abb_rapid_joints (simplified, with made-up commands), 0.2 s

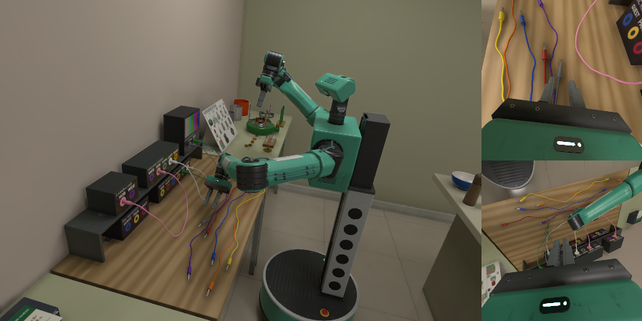R joints 124 14 -72 98 -62 88 -84, 410 91 453, 15 34 -93, 0 94 35, 5. L joints 99 53 -115 118 -121 109 143, 526 397 63, 14 69 -71, 98 -20 0, 28. Torso joints 596. Base. Camera 170 1435 785, 20 -89 -42, -96 -26 8
T_ROB_R: MoveAbsJ [124.4,14.2,-72.2,97.9,-62.0,88.4,-84.4], v10, fine, tool0;
T_ROB_R: g_MoveTo 5.3;
T_ROB_L: MoveAbsJ [99.1,53.2,-114.9,118.2,-120.5,108.6,143.1], v10, fine, tool0;
T_ROB_L: g_MoveTo 28.0;
Set_torso [596.5];
Set_base [0.0,0.0,0.0];

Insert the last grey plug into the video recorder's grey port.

T_ROB_R: MoveAbsJ [124.3,14.2,-72.3,98.2,-62.1,88.2,-84.3], v10, fine, tool0;
T_ROB_R: g_MoveTo 7.7;
T_ROB_L: MoveAbsJ [97.7,52.7,-115.5,116.9,-120.5,108.0,145.1], v80, fine, tool0;
Set_torso [597.9];
Set_base [-0.1,-0.1,0.0];
